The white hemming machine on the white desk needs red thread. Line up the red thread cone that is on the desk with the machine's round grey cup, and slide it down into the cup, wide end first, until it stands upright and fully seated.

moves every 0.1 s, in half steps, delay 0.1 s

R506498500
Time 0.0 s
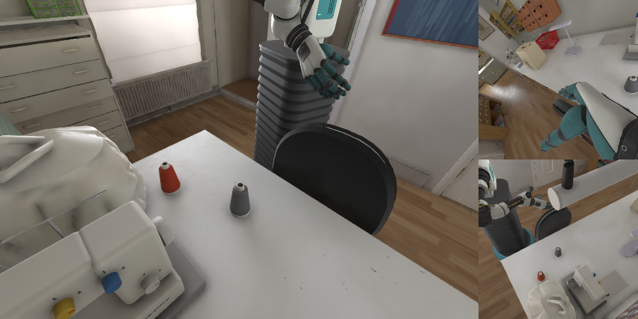C540 R567548391589543485472527408096t515488623i521606624m504606625r487607622l472604602e466493453

R503498497502502501500
R492502491506510502500
R473510477512522505500
R449516464519538508500
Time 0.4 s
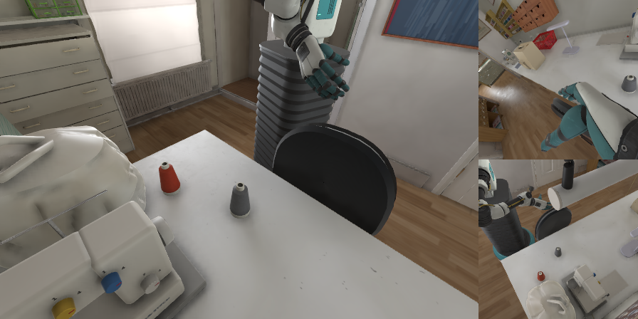C540 R566548390588544483468529410096t515488623i521606624m504606625r487607622l472604602e466493453

R423518455525554514500e519446493
R401516453528566516500e526436494
R383508455527578518500e532428490
R374498463521584518500e536430491
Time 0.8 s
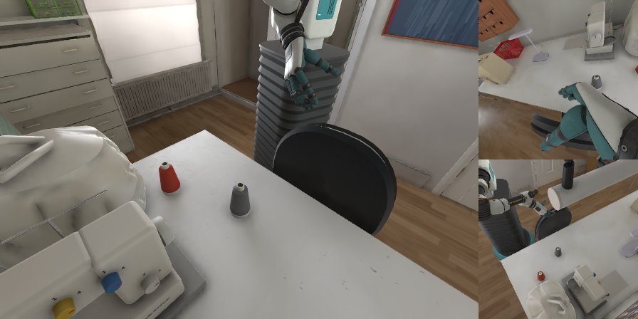C540 R549552381573556461436538433096t515488623i521606624m504606625r487607622l472604602e469484452

R370484476516586521500e541434492
R377472490510584522500
R391462502506580521500
R408458509500570518500
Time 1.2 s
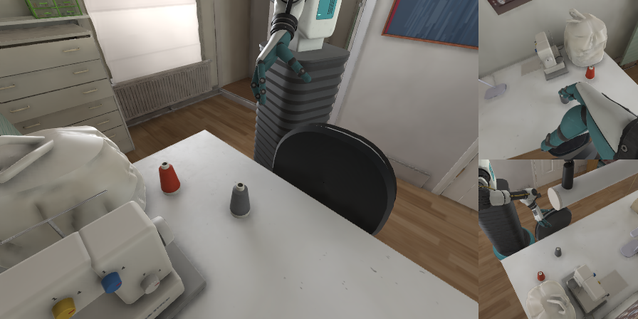C540 R523550376536568436407532482096t515488623i521606624m504606625r487607622l472604602e476470450

R433460511498554514500
R457470511498536512500
R476480506499520507500
hold
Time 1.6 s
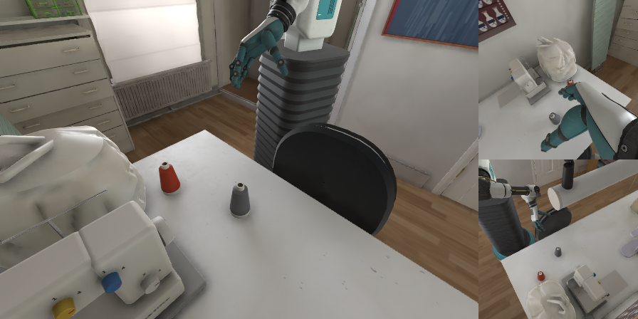C540 R509544377507569428404524513096t515488623i521606624m504606625r487607622l472604602e483462450

hold
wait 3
R506496502
hold
R506496502
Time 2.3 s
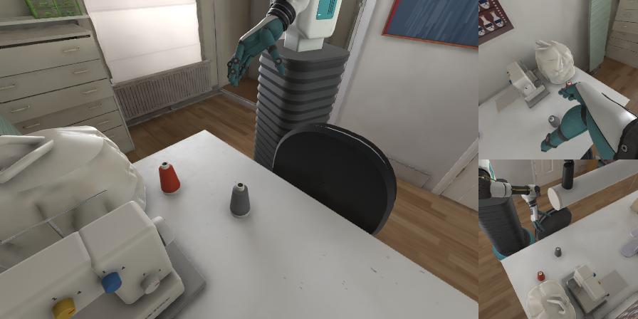C540 R508543377505569428404523515096t515488623i521606624m504606625r487607622l472604602e484461449

hold
R504496501
hold
Rt500502501i500498501m500498500r500498500l500498501
R494496500499506502500t500509501i500491501m500494500r500493500l500495503
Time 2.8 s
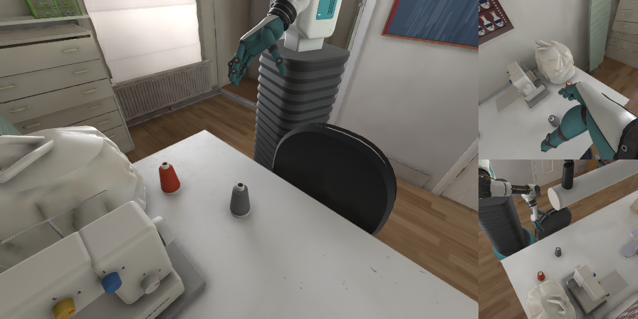C540 R509543377505569428404523515096t515488623i521606624m504606625r487607622l472604602e484460449

R483494499500514503500t500509502i500496501m500497500r500494500l500496502
R469494497500524506500t500507500i500494500m500495500r500495500
R456494496502534510500t500504500i500496500m500495500r500495500l500496502
R449494496502538510500r500495500l500498501
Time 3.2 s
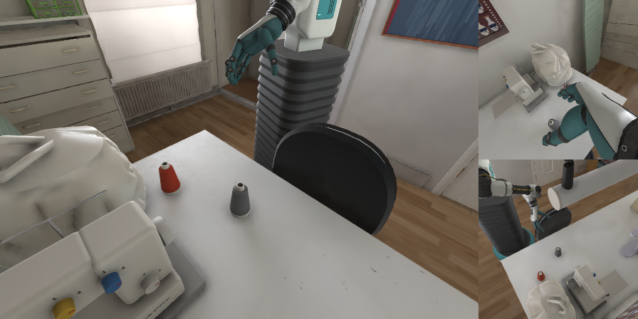C540 R505542377498569428405521523089t515497625i521600625m504602625r488600622l472598605e486460448

R447492494502540510500m500495500
R449492496502540510500
R447492497502540510500
R447494497502540510500
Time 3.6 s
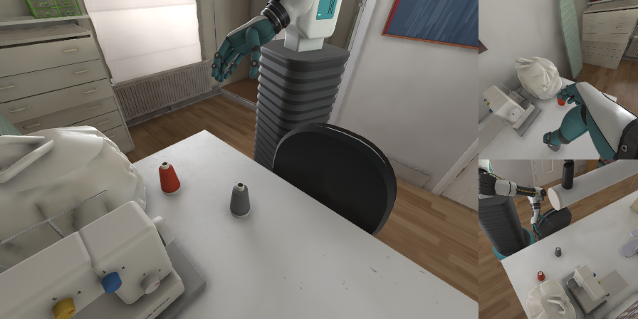C540 R494542376476570433413515547081t515499624i521595626m504596625r488596622l472596607e490460444

R447494497502540510500
R447494497502540510500
R447494497502538510500
R446494499502538510500
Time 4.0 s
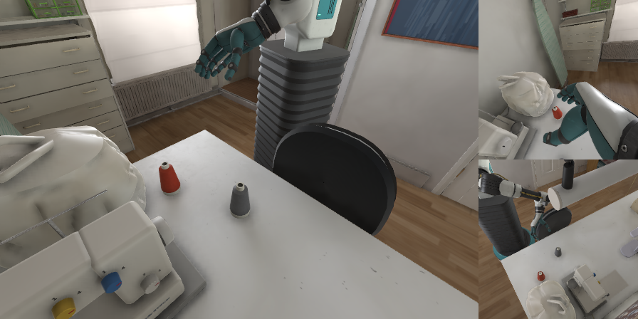C540 R482541375454569443428509569081t515499624i521595626m504595625r488595622l472596607e494462439

R446492499502540510500
R445492500503540508500
R445492500502540507500
R442494503502540507500
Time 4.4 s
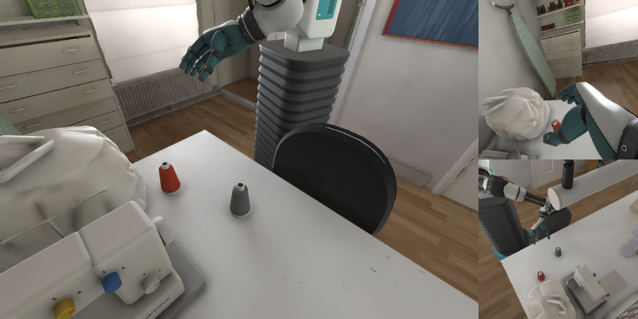C540 R471540375437566459448504585081t515499624i521595626m504595625r488595622l472596607e496467434

R444494505502540507500
R441494508502540507500
R441492508500538506500
R447492510500534506500
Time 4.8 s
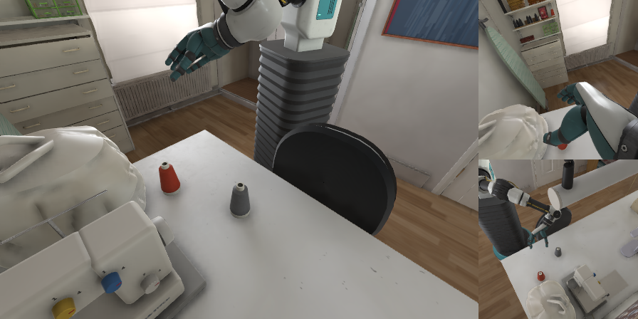C540 R459540376426564479473500596081t515499624i521595626m504595625r488595622l472596607e498474429

R458492509499526504500
R475494508499516504500
hold
hold
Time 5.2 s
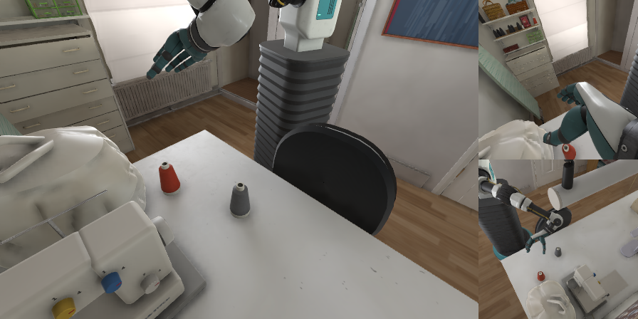C540 R450539378422562493491500600081t515499624i521595626m504595625r488595622l472596607e499480426

hold
hold
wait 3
R500496506
R499496507
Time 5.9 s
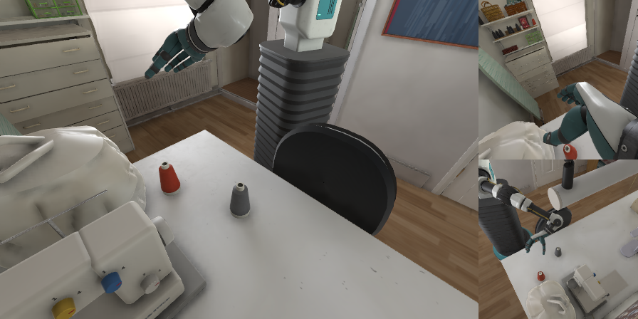C540 R450539378421561493491500600081t515499624i521595626m504595625r488595622l472596607e499481426

hold
hold
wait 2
R502502504
R500512503e501522496
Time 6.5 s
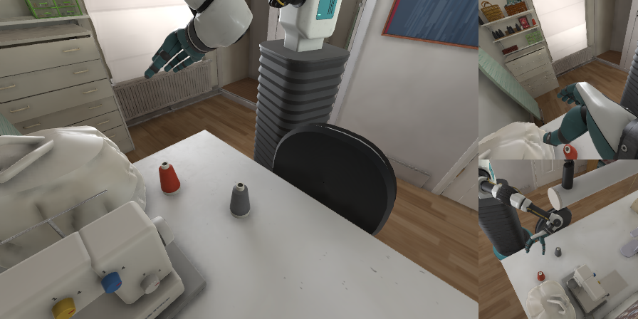C540 R450539378421561493491500600081t515499624i521595626m504595625r488595622l472596607e498481426

R500522503e500534497
R502534504e500546497
R503540503e497550497
R503548503e498556496
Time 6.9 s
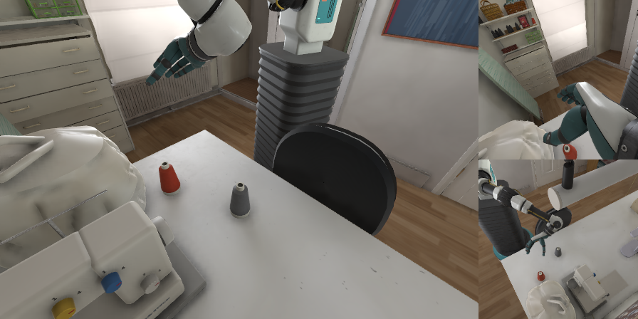C540 R449544378421561493491500600081t515499624i521595626m504595625r488595622l472596607e498485426

R502554504e498560493
R502556504e498560493
R500550503e497556495
R502548504500500500500e497554495
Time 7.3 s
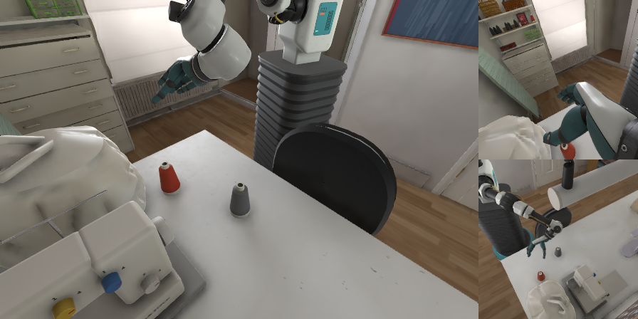C540 R450555378421561494492500600081t515499624i521595626m504595625r488595622l472596607e498495425

R502540504e495550496
R502542504e497550495
R500540503e497548495
R502540504e497548495
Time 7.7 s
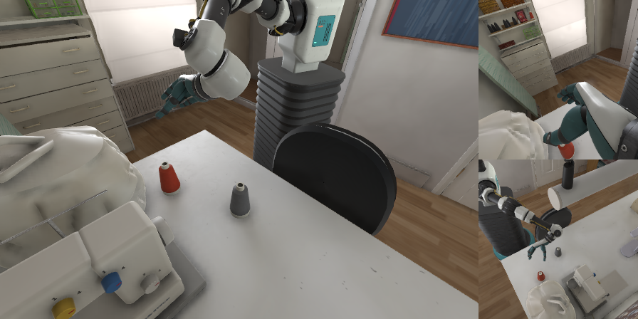C540 R450564378421561494492500600081t515499624i521595626m504595625r488595622l472596607e497504425

R502542504e495550496
R502546504e495552496
R500544503e495550496
R502538504e495548496
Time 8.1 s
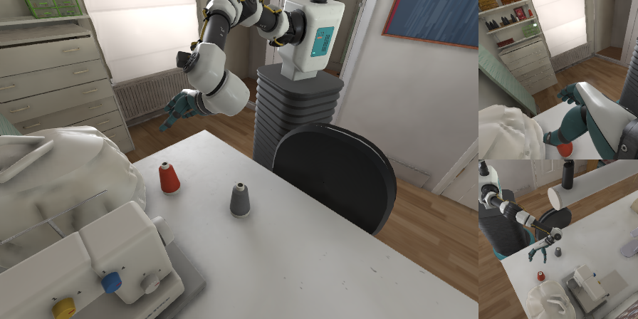C540 R450574378421561494492499600081t515499624i521595626m504595625r488595622l472596607e496513425

R502540504e494550495
R502540504e494552495
R500542503e494552495
R502542504e494550495
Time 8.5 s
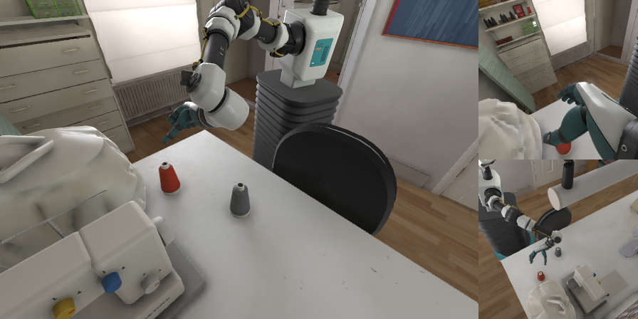C540 R450583378421561494492499600081t515499624i521595626m504595625r488595622l472596607e494521424

R502538504e493548496
R500540506e493552496
R500542506e493554496
R502542504e493552496
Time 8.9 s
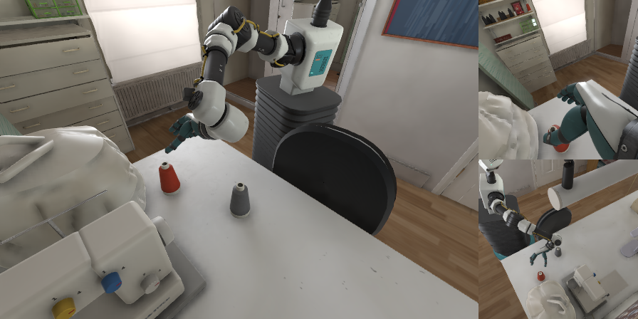C540 R450591378421561494492499600081t515499624i521595626m504595625r488595622l472596607e492530425

R502538504e493552496
R502536504e491552498
R499536504e490554499
R499532504e487554502
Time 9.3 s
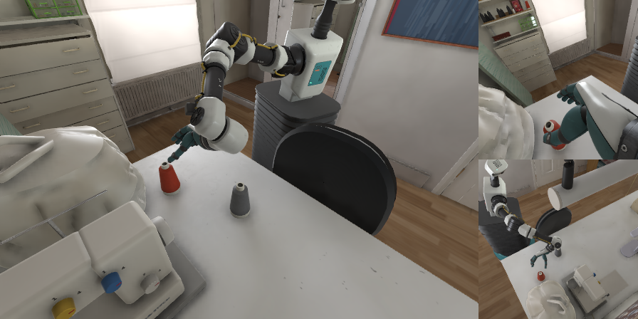C540 R450599378421561494492499600081t515499624i521595626m504595625r488595622l472596607e490539425

R500524506e486550504
R502512504e490536502
R500502506
hold
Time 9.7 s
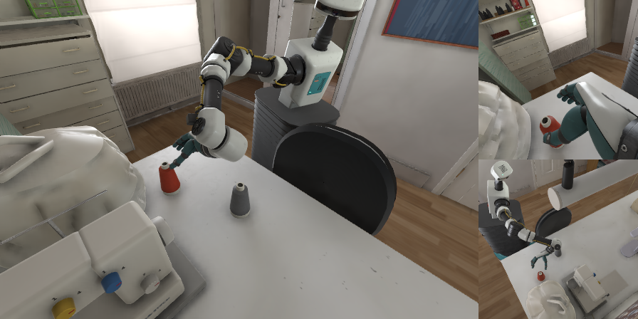C540 R450605378421561494491499600081t515499624i521595626m504595625r488595622l472596607e487548427

hold
hold
hold
hold
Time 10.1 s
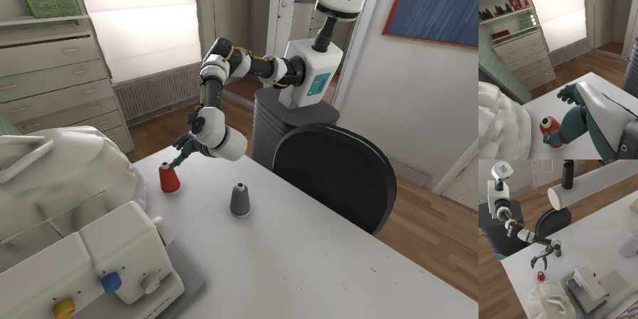C540 R449605378421561494492500600081t515499624i521595626m504595625r488595622l472596607e487548427

hold
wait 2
R490514497498498496500t500505500i500496500m500495500r500495500l500496502
R477532491499494492500
R465552489501492490500t500505500i500496500m500495500r500495500l500496502
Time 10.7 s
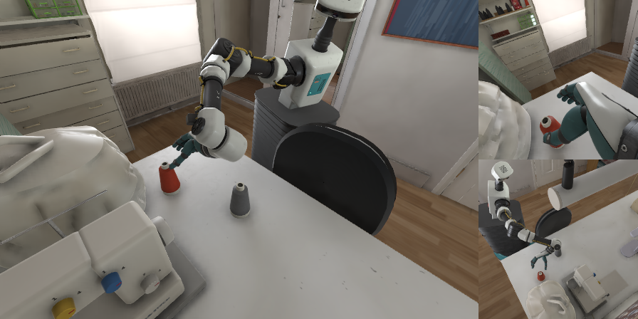C540 R449606378422562493491500600079t515500624i521594626m504594625r488595622l472595607e487549427

R465560491501494493500t500505500i500496500m500495500r500495500l500497501
R471556497t500505500i500496500m500495500r500495500l500495501
R480542499498498499500i500496500m500495500r500495500l500495501
R489526501t500504500i500496500m500495500r500495500l500498500
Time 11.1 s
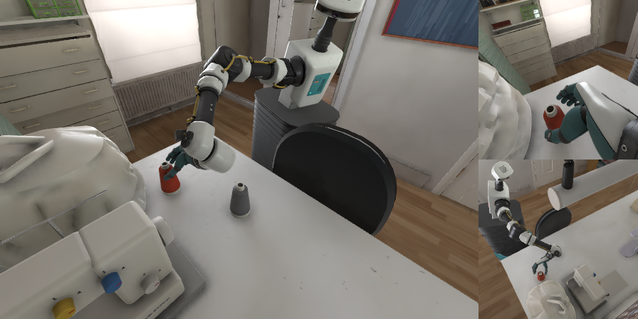C540 R443617375425566491488500599066t515506624i521589626m504587625r488588622l473588610e487554424

R495516503t500504500i500496500m500495500r500495500l500501499
Rt500504500i500496500m500495500r500495500l499503498
R499500504t500504500i500495500m500495500r500495500l499503498
Rt500504500i500495500m500495500r500495500l499503498
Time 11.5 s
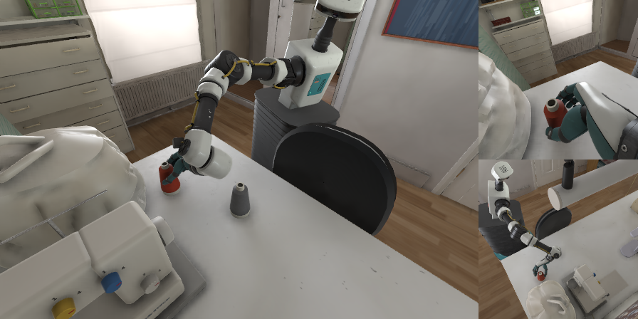C540 R441622375425566490487501599056t515511624i521584626m504581625r488582622l474582611e488556422

Rt500504500i500495500m500495500r500495500l499508498
R502496504t500504500i500495500m500495500r500495500
Rt500499500i500495500m500499500r500495500
Ri500495500r500495500
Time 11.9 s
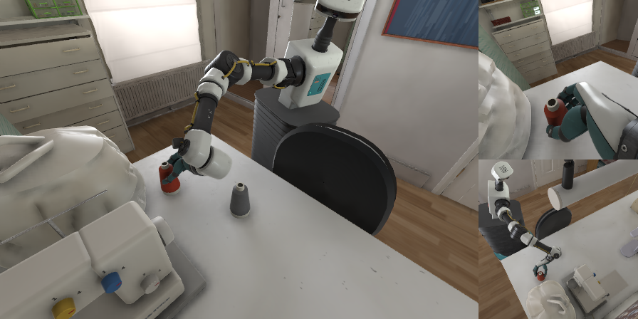C540 R441622375425566490487501599048t515514625i521578626m504576626r488576622l473588610e488556422

Ri500495500m500501500r500495500
Ri500494500r500498500
Ri500494500r500501500
Ri500499500m500499500r500499500
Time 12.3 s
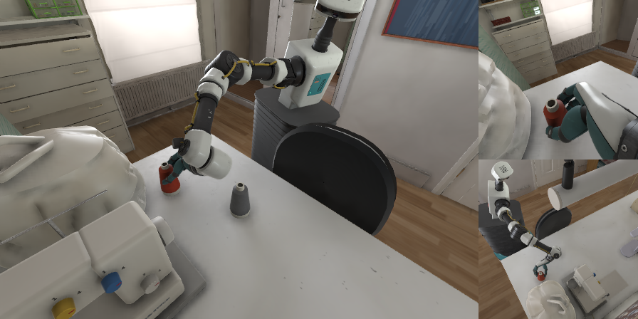C540 R441622375425566490487501599048t516512624i521572626m504577626r488571622l472590609e488556422

Rt500514499i500495499m500496499
Rt501526496i500489497m500493498r500497499l500499500
Rt502534492i500483495m500492498r500495499
Rl500499500
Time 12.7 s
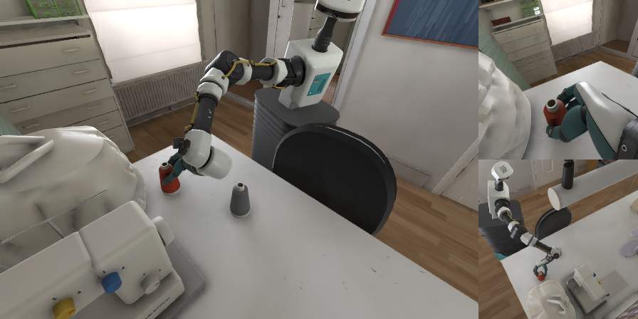C540 R441622375425566490487501599044t516514625i521571626m504575625r488571622l472590609e488556422

Rt502532492i499481495m500490498l500498501
hold
R502486504t501528493i499482495m500491498
R503472503t501530493r501494499l500501500
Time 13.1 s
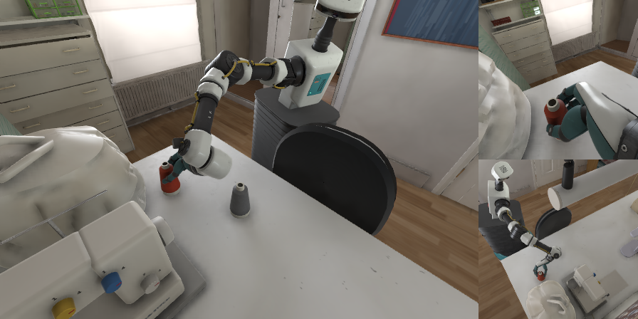C540 R441622375426566490487500599041t516516624i522570626m504574625r487571622l472588610e488556422

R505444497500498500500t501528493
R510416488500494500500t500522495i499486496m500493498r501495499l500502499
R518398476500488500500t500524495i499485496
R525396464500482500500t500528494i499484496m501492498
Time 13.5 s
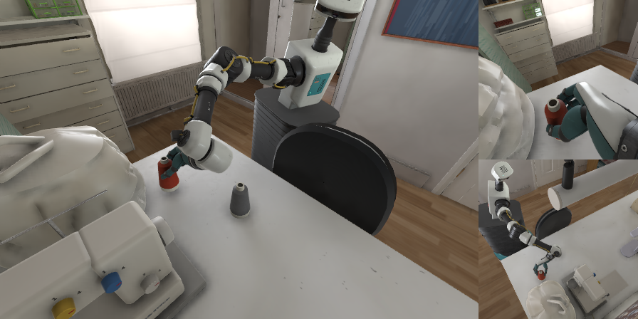C540 R441613373426566489485500599042t516515624i522570626m504574625r488571622l472588610e487552424

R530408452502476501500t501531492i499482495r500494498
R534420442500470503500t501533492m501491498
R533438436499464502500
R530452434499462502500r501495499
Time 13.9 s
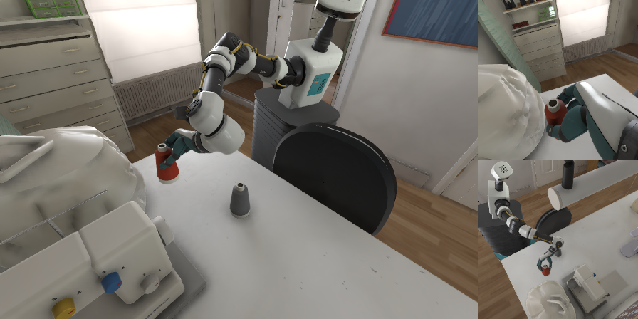C540 R447596364428566478471500596041t516515624i522570626m504573625r487570622l473586610e493543424

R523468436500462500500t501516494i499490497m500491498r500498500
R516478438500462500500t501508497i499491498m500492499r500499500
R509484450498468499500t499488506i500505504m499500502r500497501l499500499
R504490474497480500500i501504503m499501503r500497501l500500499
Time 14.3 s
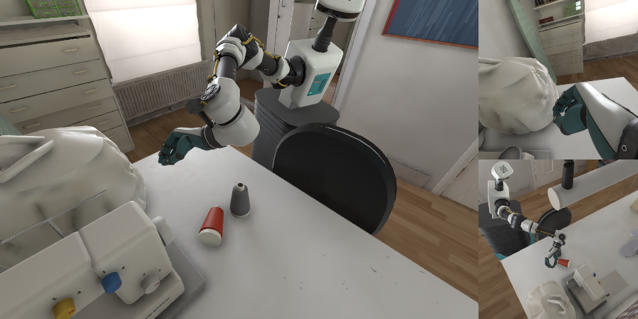C540 R452589350436566461448500585000t516545618i520554622m505560622r488565621l473586610e498539422

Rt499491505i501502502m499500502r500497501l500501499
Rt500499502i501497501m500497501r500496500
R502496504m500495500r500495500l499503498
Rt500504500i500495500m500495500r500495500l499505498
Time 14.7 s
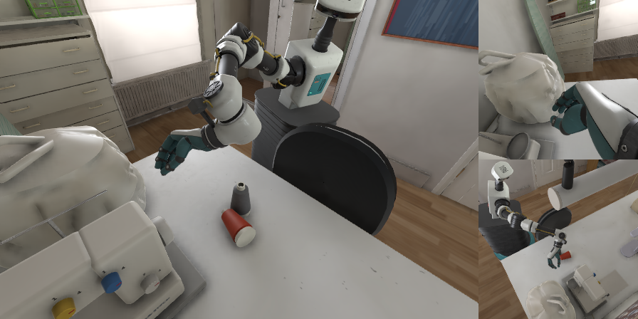C540 R452588346440565455441501580009t515534624i521556625m504560625r488562622l474583611e498538423

Rt500504500i500495500m500495500r500495500l499508498
Rt499500500i500499500m500501500r499500500l499501500
R506498500504496498500t500485500i500514499m500511499r500514500l500490499
R512504495508488497500t500473500i500531500m500525500r498528500l501496500
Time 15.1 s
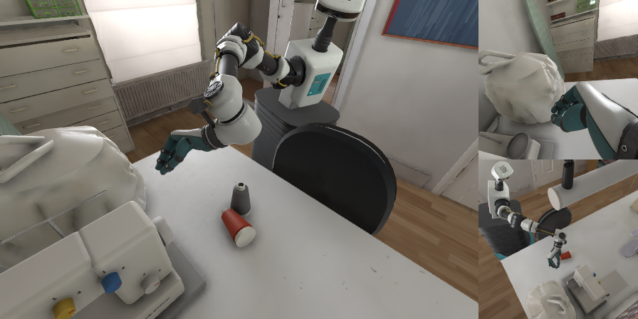C540 R452588346439565455441501580001t515538624i521552626m504555625r488556622l472587610e498538423

R522510490514478493500t500467500i500535500m500530501r500531500l500510497
R530516486519472490500i499523500l500516497
R536520483520468488500i500514499m500515500r501511499
R537520481520466488500
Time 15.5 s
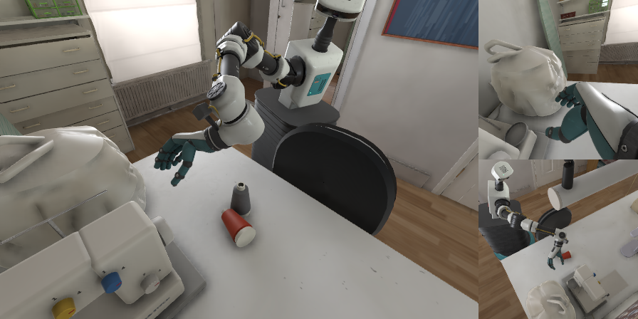C540 R456591343448572454431497573064t515506625i521585627m504585626r487588622l472590609e498537423

R537520481520464488500r500502500l500501500
R537520484522464490500
R537520484522464490500
R537520484519464490500
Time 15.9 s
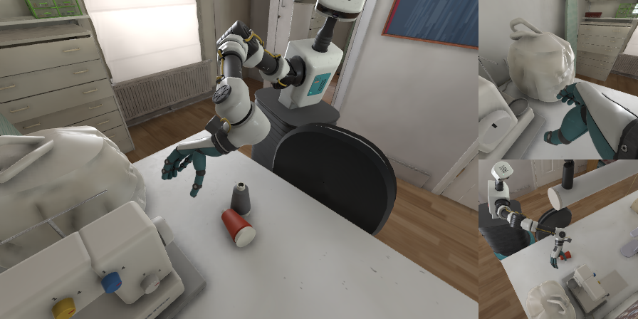C540 R464596339464582454416493554075t515502624i521592626m504592626r487592622l473594608e498537423

R537520484519464490500
R537520487519464490500
R537522487519464490500
R537522487518462491500
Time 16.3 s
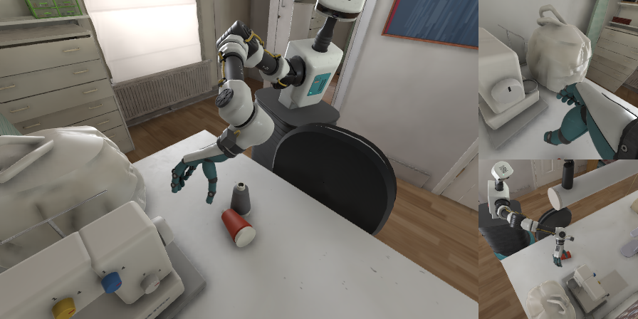C540 R471601336480589460405493532075t515502624i521592626m504592626r487592622l473593608e498537424

R537522487516462490500
R539522488516462490500
R539522488515462492500
R540524490515462492500
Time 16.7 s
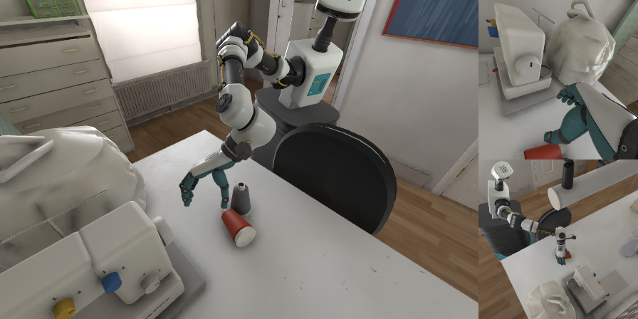C540 R479606333495594467400497506075t515502624i521592626m504592626r487592622l473593608e498538423

R540524490515462492500
R539524491513462490500
R541524492512460492500
R541524492511460493500
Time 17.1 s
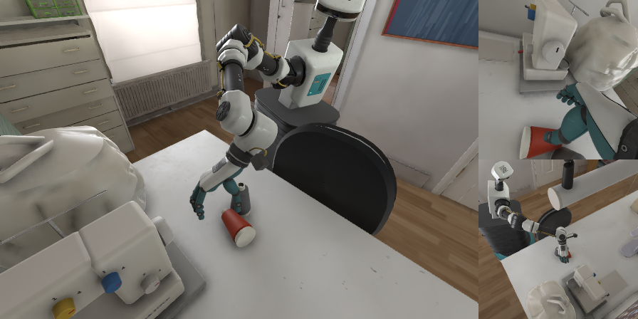C540 R487612331508597478402503481075t515502624i521592626m504592626r487592622l473593608e498539422

R542524494511460493500
R541524495511460493500
R537522497508466494500
R530516499507474495500
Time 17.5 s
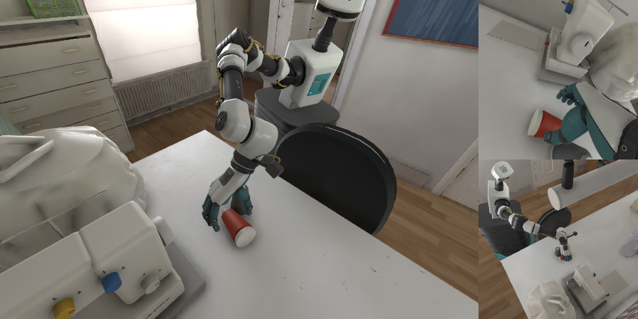C540 R495618329517598489411510456075t515502624i521592626m504592626r487592622l473593608e498541421

R518508500503484497500
R509500502501492498500
hold
hold
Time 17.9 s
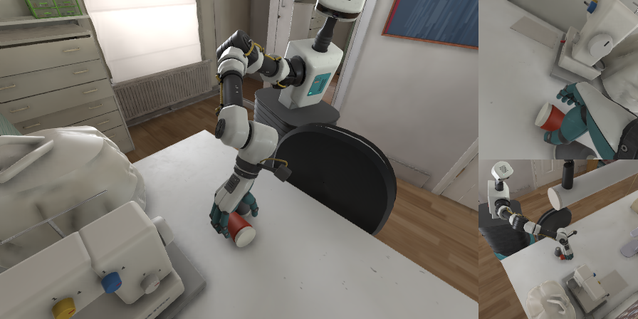C540 R499620329520598494418514445075t515502624i521592626m504592626r487592622l473593608e498542420

hold
R498520512t500501500i500501500r500498500l500499500
R494544519500498500500t500507500i500498500m500498499
R492556522t500502500m500498500
